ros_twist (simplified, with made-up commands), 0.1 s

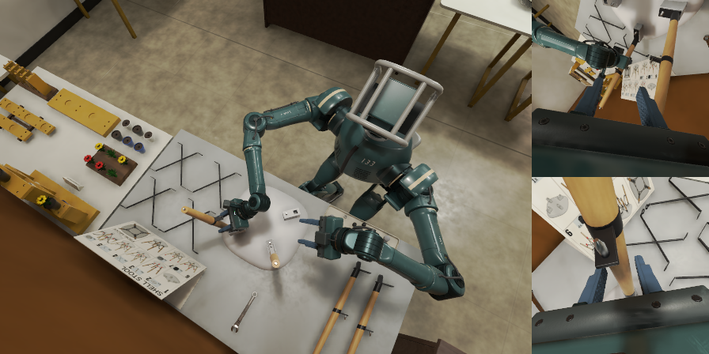R 659 -118 921, 73 -29 -61, -37 -93 1, 42. L 464 126 1143, 38 -68 -63, 62 69 -37, 50. Base. Camera 631 250 2003, -19 -36 -91, -81 58 -6

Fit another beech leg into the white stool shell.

right_twist: {linear: {x: -0.033, y: 0.013, z: 0.029}, angular: {x: 0.00, y: 0.00, z: 0.00}}
right_gripper: {position: 0.042}
left_twist: {linear: {x: 0.009, y: 0.019, z: -0.023}, angular: {x: -0.11, y: 0.14, z: 0.26}}
left_gripper: {position: 0.051}
cmd_vel: {linear: {x: 0.000, y: 0.000}, angular: {z: 0.00}}
